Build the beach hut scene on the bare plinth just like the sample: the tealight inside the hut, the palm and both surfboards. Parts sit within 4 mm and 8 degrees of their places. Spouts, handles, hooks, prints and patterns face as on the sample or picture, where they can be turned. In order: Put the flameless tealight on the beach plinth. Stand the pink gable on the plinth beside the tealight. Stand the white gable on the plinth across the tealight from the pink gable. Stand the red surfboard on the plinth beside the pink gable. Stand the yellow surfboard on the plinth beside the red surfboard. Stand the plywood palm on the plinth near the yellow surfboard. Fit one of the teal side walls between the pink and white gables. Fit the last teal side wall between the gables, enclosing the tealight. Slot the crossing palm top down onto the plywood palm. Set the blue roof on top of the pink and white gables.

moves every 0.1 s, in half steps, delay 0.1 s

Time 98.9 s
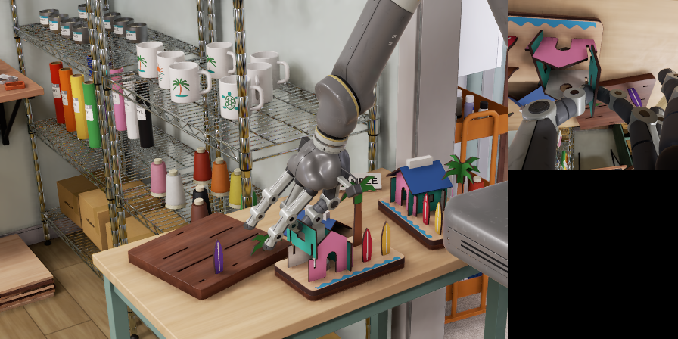C522 R518674611473595517418487445000t500490675i530595676m500510677r470599675e581526568

R504504501499500502500
hold
R500504500
R502506501
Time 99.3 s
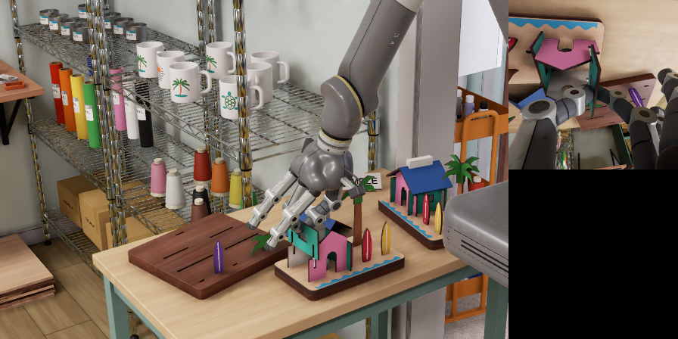C522 R519675612472595516418485445000t500490675i530595676m500510677r470599675e581526569

R502510501
R500514500
R500520500
R500526500
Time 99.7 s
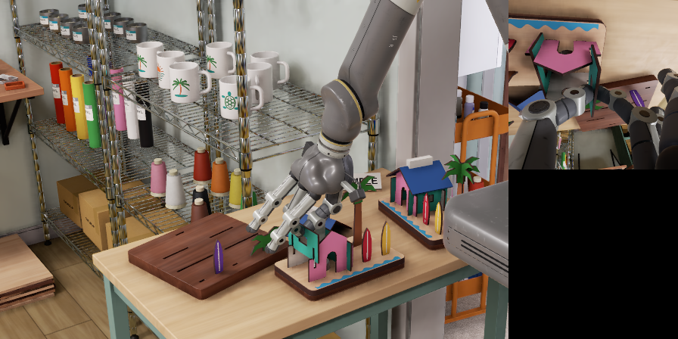C522 R519677612472594517418485445000t500490674i530595676m500510677r470599675e580527572

R502530501
R503532502
R504532501t500521489m500463478
R503532502
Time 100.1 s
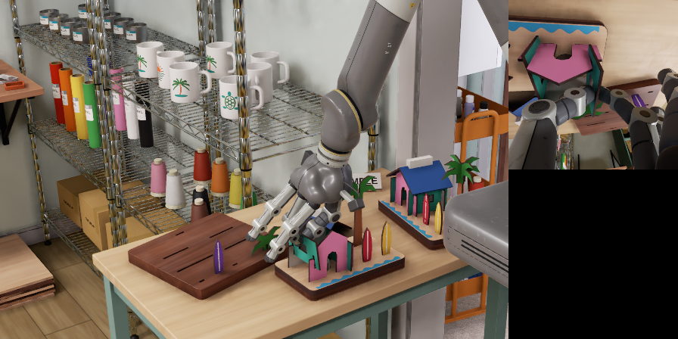C522 R519683612472594517418485445000t500491674i530595676m500511677r470599675e576529577

R502530501
R500526500
R500520500
R500520500
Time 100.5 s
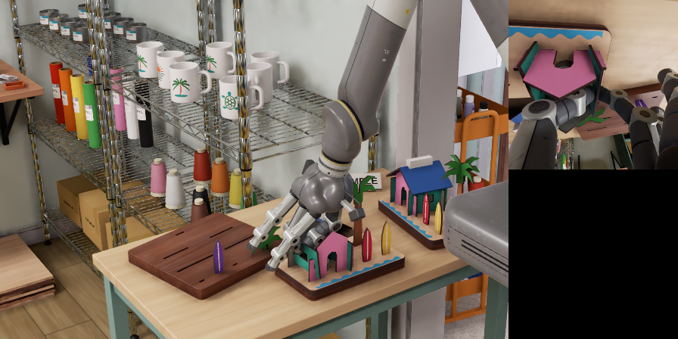C522 R519686612471594517418485445000t500491674i530595676m500511677r470599675e575531581

hold
hold
hold
R497510500
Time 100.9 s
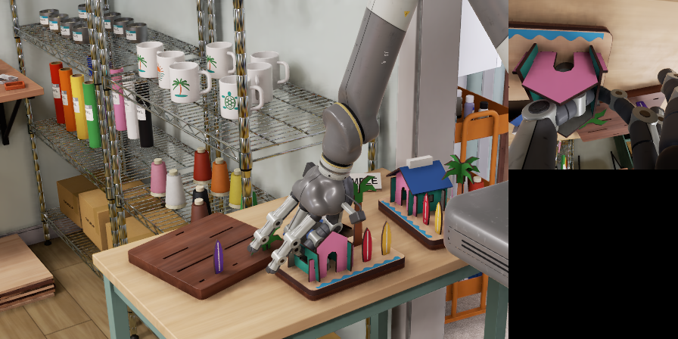C522 R519687612471594517418485445000t500491674i530595676m500511677r470599675e574531582

hold
R497514500
R497518500
R497522500
R497524500
hold
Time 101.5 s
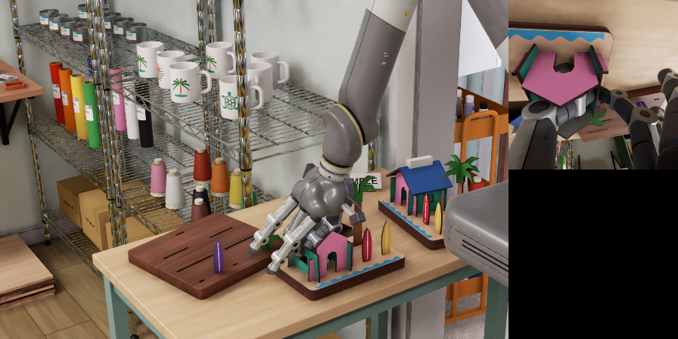C522 R519688612471594517418485445000t500492673i530595676m500511677r470599675e574532583

hold
R496516499
R496512499
R497508500
